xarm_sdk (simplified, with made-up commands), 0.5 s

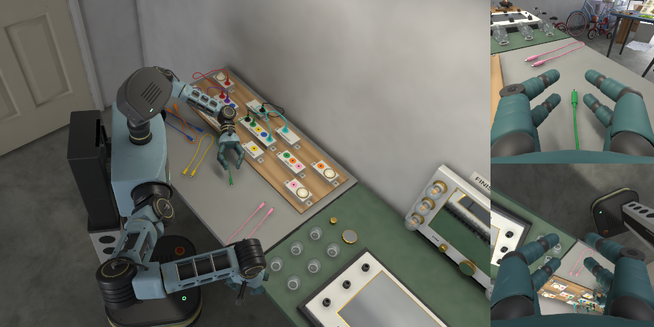R 310 -440 303, 5 12 -99, -92 40 0, 31, tips 19 -24 131, 19 24 131, -19 24 131, -19 -24 131. L 369 150 71, -3 -97 -25, -100 3 0, 30, tips 19 23 131, 19 -23 131, -19 -24 131, -19 23 131. Base. Camera 137 -934 1500, 16 60 -79, 98 -17 7
right.set_servo_cartesian([309.5, -439.5, 303.3, 179.8, 7.8, -113.7])
right.set_gripper_position(238)
right.move_thumb(18.5, -23.6, 130.7)
right.move_index(18.6, 23.9, 131.0)
right.move_middle(-18.6, 23.7, 130.9)
right.move_ring(-18.6, -24.0, 130.6)
left.set_servo_cartesian([369.4, 149.6, 70.7, -179.4, -75.2, -92.4])
left.set_gripper_position(231)
left.move_thumb(18.5, 23.3, 130.9)
left.move_index(18.6, -23.2, 130.8)
left.move_middle(-18.6, -23.8, 131.0)
left.move_ring(-18.6, 23.3, 131.2)
base.move(0.0, 0.0, 0.0)

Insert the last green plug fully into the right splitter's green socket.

right.set_servo_cartesian([309.7, -439.6, 303.2, 179.8, 7.8, -113.7])
right.set_gripper_position(239)
right.move_thumb(18.5, -23.6, 130.6)
right.move_index(18.6, 24.4, 130.9)
right.move_middle(-18.6, 24.0, 130.4)
right.move_ring(-18.6, -24.1, 130.6)
left.set_servo_cartesian([367.0, 137.0, 54.4, -179.6, -75.2, -92.7])
left.set_gripper_position(35)
left.move_thumb(18.5, 8.9, 125.9)
left.move_index(18.6, -1.0, 122.8)
left.move_middle(-18.6, -1.5, 123.0)
left.move_ring(-18.6, 0.9, 122.2)
base.move(0.1, 0.0, 0.0)
